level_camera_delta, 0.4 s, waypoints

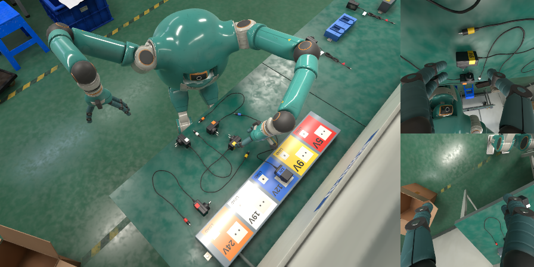R -379 840 576, 0 100 0, 96 0 28, 126, tips 0 -75 146, 12 74 147, -12 74 147. L 152 950 524, -43 87 22, -69 -16 -71, 74, tips 0 46 146, 12 -45 147, -12 -45 146. Base. Camera 1841, -3 86 50, 100 3 0

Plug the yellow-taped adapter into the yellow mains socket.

R500500500i500500500m500500500 L470557514500500501501t500500500i500499500m500500500
